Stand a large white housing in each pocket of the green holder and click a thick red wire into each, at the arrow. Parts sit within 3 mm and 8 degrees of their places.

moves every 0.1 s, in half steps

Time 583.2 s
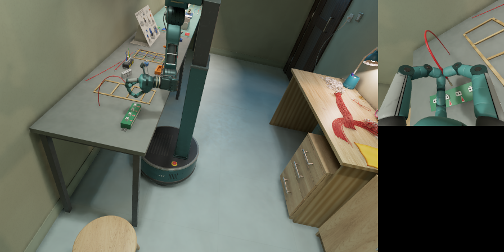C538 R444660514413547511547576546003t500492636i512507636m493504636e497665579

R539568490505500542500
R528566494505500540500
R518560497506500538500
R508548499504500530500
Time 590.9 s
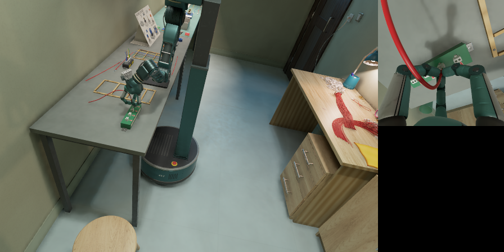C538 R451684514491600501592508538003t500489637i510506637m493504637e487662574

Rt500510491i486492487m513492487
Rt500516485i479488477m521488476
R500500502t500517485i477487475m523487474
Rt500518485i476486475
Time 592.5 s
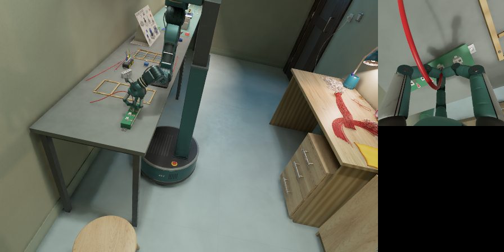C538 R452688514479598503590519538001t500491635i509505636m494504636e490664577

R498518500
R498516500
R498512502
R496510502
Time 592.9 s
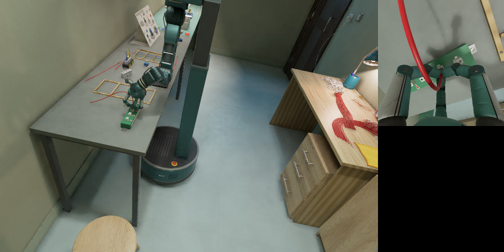C538 R452689514479598502590519538001t500491635i509505636m494504636e490664578

hold
hold
hold
R498506500
R498504500t500514489i480489482m519489482
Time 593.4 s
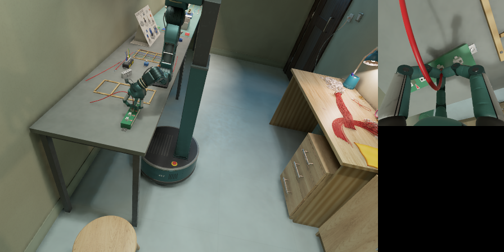C538 R452689513479598503590519538001t500491635i509505636m494504636e490664578

Rt500505497i492496495m507496495
Rt500499500i499500500m500500501
Rt500499500i501500500m499501500
R498504502t500498500i502501500m498501500
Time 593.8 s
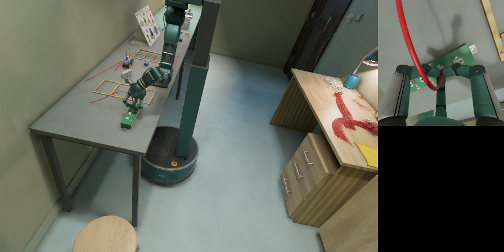C538 R452689513479598503590519538003t500489636i510506636m493504636e490664578

Rt500498500i502501500m497502500
Rt500494500i505503500m493504500
Rt500489500i509505500m489507500
R500500500i507504500
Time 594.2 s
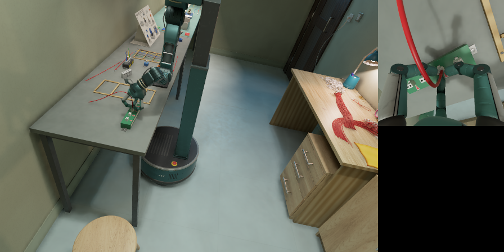C538 R452689514479598503590519538016t500483636i515509636m487508636e490664578

Rt500495501
hold
hold
R502498500
R512494495500500504500
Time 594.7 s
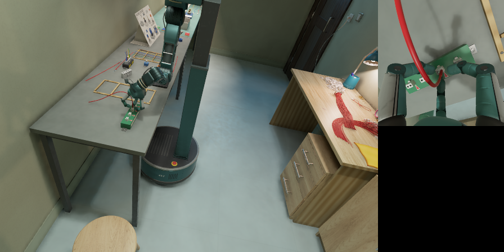C538 R452689514478598503590519538027t500478637i519511637m481511636e490664578

R525488492501500508500
R541480491503500520500
R551474491504500530500
R547478493504500528500
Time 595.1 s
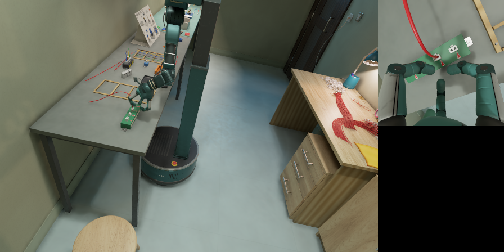C538 R461684512462593505586533539027t500478637i519511637m481511636e495664576

R532484496503500520500
R516492499501500510500
hold
hold
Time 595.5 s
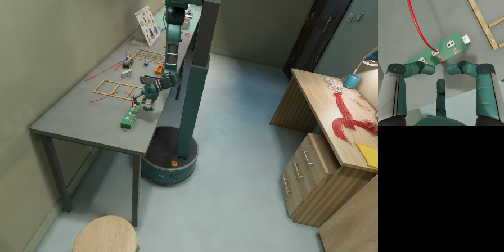C538 R464683511456590505584538539027t500478637i519511637m481511636e498663576

R498500500500500500500
hold
R504494500494500496500i499500500m501500501
R510482503487500489500
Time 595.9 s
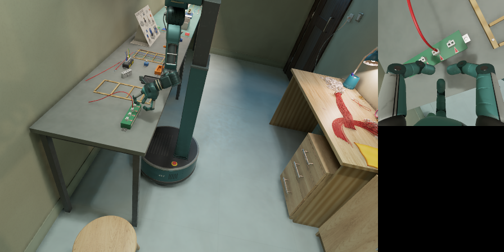C538 R464682511458591503584538538027t500478637i519511637m481511636e497663576

R518468505475498480500
R526456508466498474500
R530448508460498467500
R530448506458498467500
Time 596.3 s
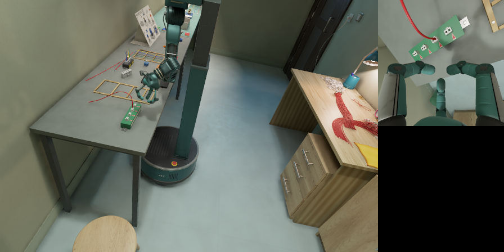C538 R471672512478595477591529531026t500478637i518511636m482511637e496665580

R526454506462498471500
R520466505471498478500
R512478503483498485500
hold
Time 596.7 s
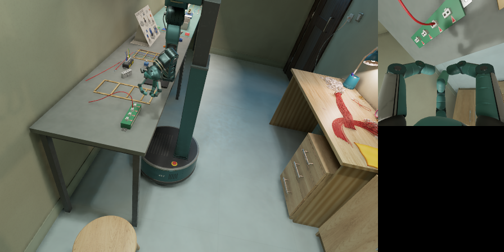C538 R475665512492591459594521527026t500478637i518511636m482511637e495666584

hold
R500500500500500500500
R500500500
B499500499
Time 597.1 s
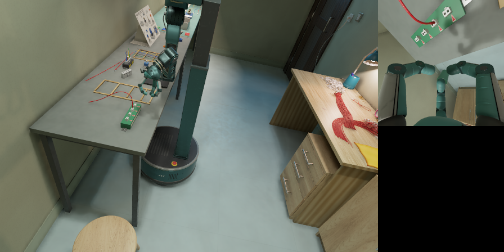C538 R475665512492591459594521527026t500478637i518511636m482511637e495666584

B498500494
B495500485
B492500477
B490500470
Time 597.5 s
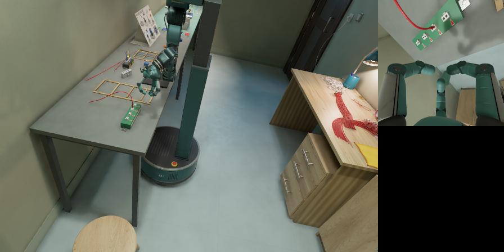C538 R473665513490591460595521524026t500478637i518511636m482511637e496666585

B488500462
B485501455
B483501449
R500500500 B481501445
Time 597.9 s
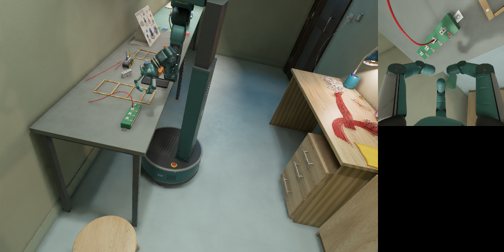C538 R468665518485591461597521511026t500478637i518511636m482511637e500666586

B479501439
B477501433
B476502428
R500500500500502500500 B475502426
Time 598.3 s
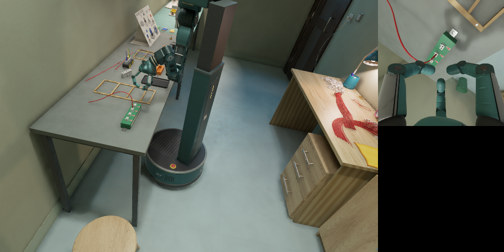C538 R461665529477591466597521488026t500478637i518511636m482511637e507666587

B473502423
R500500500 B473502421
B472502417
B472502417
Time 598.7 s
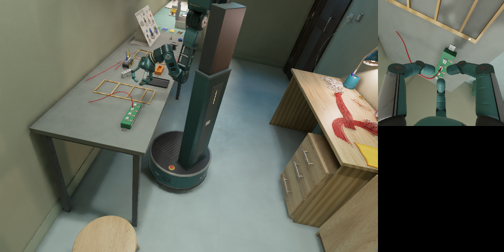C538 R457665539470591472592521467026t500478637i518511636m482511637e515666586

B472502418
B472502417
B472502419
B472502420
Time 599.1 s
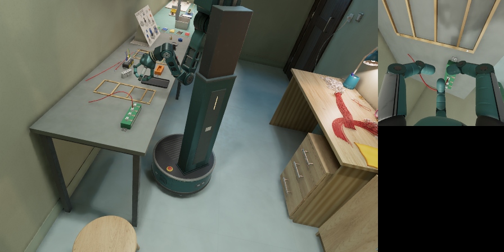C538 R455665554463591481580521443026t500478637i518511636m482511637e523666584

B473502422
B475502425
B477502430
B478502435
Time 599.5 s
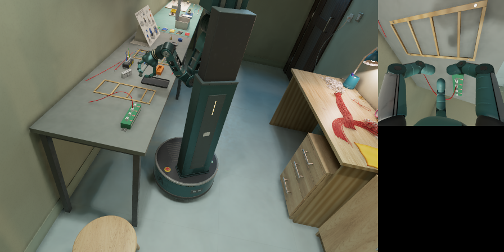C538 R456665566460591490565521427026t500478637i518511636m482511637e529666580

B479502441
B481502446
R500500498 B483501452
B485501458
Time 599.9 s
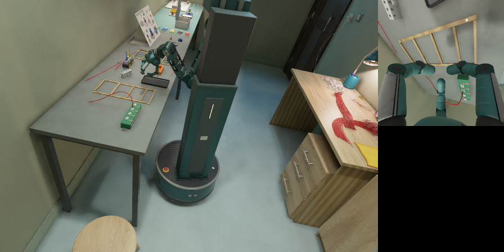C538 R459665574459591496552521417026t500478637i518511636m482511637e533666576

B488501464
B490501471
B493501479
R500500500500498500500 B496501486
